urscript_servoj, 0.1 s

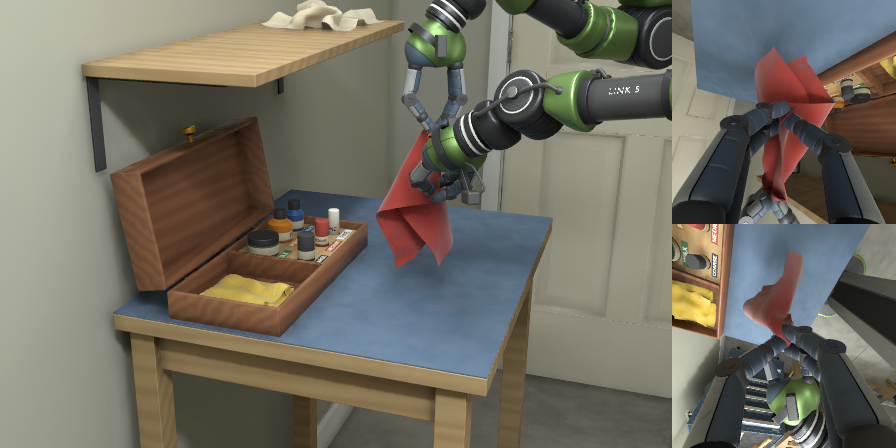R joints -44 -11 127 -8 -76 -159, 345 29 277, -4 10 -99, -91 -40 0, 0, tips 0 -6 145, 12 4 149, -12 7 147. L joints -25 -39 118 -29 -24 -88, 332 67 186, 36 -62 -70, 87 50 0, 0, tips 0 5 145, 12 -3 146, -12 -5 147. Torso joints 839. Base. Camera 92 1270 559, 30 -90 -33, -95 -31 0
servoj([-0.7623, -0.2001, 2.2143, -0.1469, -1.3192, -2.7723]) # right
rq_move(255) # right
set_thumb([0.000, -0.006, 0.145]) # right
set_index([0.012, 0.004, 0.149]) # right
set_middle([-0.012, 0.007, 0.147]) # right
servoj([-0.4279, -0.6806, 2.0542, -0.5079, -0.4260, -1.5310]) # left
rq_move(255) # left
set_thumb([0.000, 0.005, 0.145]) # left
set_index([0.012, -0.003, 0.146]) # left
set_middle([-0.012, -0.005, 0.147]) # left
set_torso([0.839])
set_base([0.000, 0.000, 0.0000])

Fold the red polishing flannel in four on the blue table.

set_thumb([0.000, 0.007, 0.139]) # right
set_index([0.012, -0.010, 0.142]) # right
set_middle([-0.012, -0.006, 0.142]) # right
set_thumb([0.000, -0.022, 0.127]) # left
set_index([0.012, 0.019, 0.133]) # left
set_middle([-0.012, 0.021, 0.133]) # left
